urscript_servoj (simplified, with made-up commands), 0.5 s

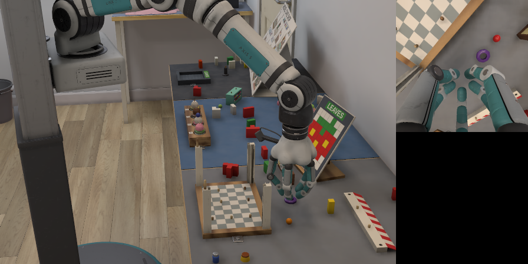R joints 55 66 59 0 55 -31, 456 -568 69, 0 1 -100, 91 -42 0, 25, tips 0 -20 147, 20 -6 147, 12 17 147, -12 17 147, -19 -6 147. Torso joints 751. Base. Camera -121 -1567 756, 29 86 -42, 94 -33 -3
servoj([0.9643, 1.1600, 1.0275, 0.0072, 0.9575, -0.5405])
rq_move(215)
set_thumb([0.000, -0.020, 0.147])
set_index([0.020, -0.006, 0.147])
set_middle([0.012, 0.017, 0.147])
set_ring([-0.012, 0.017, 0.147])
set_little([-0.019, -0.006, 0.147])
set_torso([0.751])
set_base([0.000, 0.000, 0.0000])

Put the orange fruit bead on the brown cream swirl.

servoj([1.0187, 1.2325, 0.8975, 0.0029, 1.0101, -0.5916])
rq_move(214)
set_thumb([0.000, -0.021, 0.147])
set_index([0.020, -0.006, 0.146])
set_middle([0.012, 0.017, 0.146])
set_ring([-0.013, 0.017, 0.146])
set_little([-0.020, -0.006, 0.146])
